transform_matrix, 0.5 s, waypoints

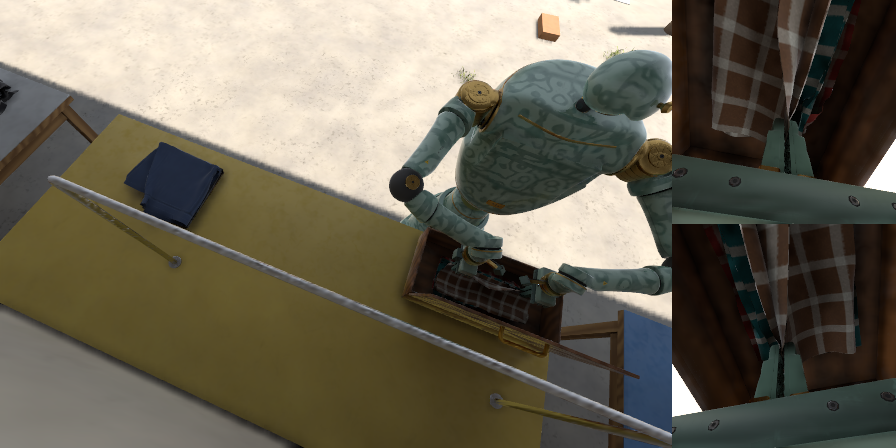R 399 -60 82, 0 1 -100, 100 1 0, 4. L 400 179 82, 0 0 -100, -100 -1 0, 3. Base. Camera 834 -402 1073, -39 -9 -92, -36 93 6
right matrix: -0.007 1.000 0.005 0.399 1.000 0.007 0.007 -0.060 0.007 0.005 -1.000 0.082; gripper: 0.004
left matrix: 0.006 -1.000 -0.004 0.400 -1.000 -0.006 0.004 0.179 -0.004 0.004 -1.000 0.082; gripper: 0.003
base: 0.000 0.000 0.000

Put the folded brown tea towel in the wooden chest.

right matrix: -0.008 1.000 0.004 0.382 1.000 0.008 0.008 -0.060 0.008 0.004 -1.000 0.056; gripper: 0.005
left matrix: 0.006 -1.000 -0.005 0.383 -1.000 -0.006 0.004 0.179 -0.004 0.005 -1.000 0.056; gripper: 0.000
